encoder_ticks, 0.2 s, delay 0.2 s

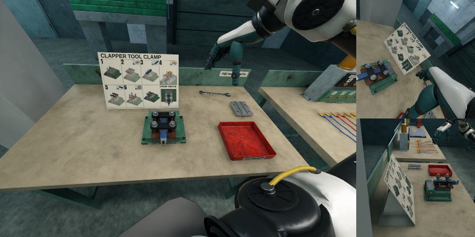R joints 49 109 131 108 -81 39, 351 -366 1182, 0 0 -100, 100 0 0, 96, tips 15 -12 123, 21 106 124, 4 106 125, -13 107 122, -28 104 102. Torso joints 247. Base. Camera 120 -52 1344, 56 -40 -72, -53 -85 6
2601,3292,3538,3275,1126,2489,96,15,-12,123,21,106,124,4,106,125,-13,107,122,-28,104,102,247,0,0,2048

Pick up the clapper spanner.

2590,3317,3544,3286,1151,2489,96,15,-12,123,21,106,124,4,106,125,-13,107,122,-28,104,102,247,-16,-45,2072
